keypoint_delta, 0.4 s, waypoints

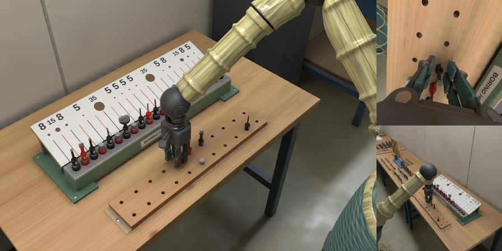R -35 993 862, -1 100 0, -70 0 72, 30. Base. Camera 1043, 0 70 71, 100 0 0

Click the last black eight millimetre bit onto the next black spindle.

R500507500
